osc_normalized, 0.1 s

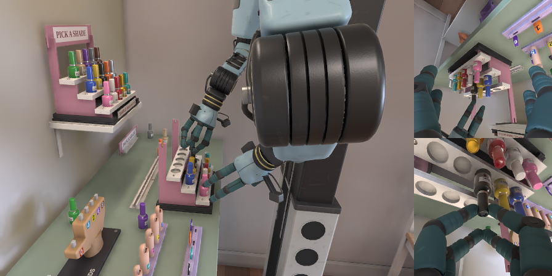R 223 -104 161, 40 24 -88, -51 86 0, 8, tips 19 -12 130, 19 13 130, -19 5 128, -19 -6 128. L 92 76 153, 42 -49 -77, 76 65 0, 112, tips 19 66 131, 19 -66 131, -19 -66 131, -19 66 131. Base. Camera 127 686 511, 5 -93 -37, -100 -8 6

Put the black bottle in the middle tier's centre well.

[0.000, 0.000, -0.029, 0.000, 0.000, 0.000, 1.00, 0.000, 0.000, 0.000, 0.000, 0.000, 0.000, 0.000, 0.000, 0.000, 0.000, 0.000, 0.000, 0.000, 0.000, 0.000, 0.000, 0.000, 0.000, -1.00, 0.000, 0.000, 0.000, 0.000, 0.000, 0.000, 0.000, 0.000, 0.000, 0.000, 0.000, 0.000, 0.000, 0.000, 0.000]
